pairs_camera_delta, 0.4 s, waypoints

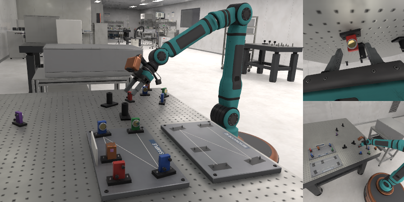R -102 -47 1313, -61 77 -19, 55 24 -80, 60. Base. Camera 354, 3 -96 -26

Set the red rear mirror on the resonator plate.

position x=-4 y=+15 z=+2 rotation rx=-0.1 ry=+0.0 rz=+0.1
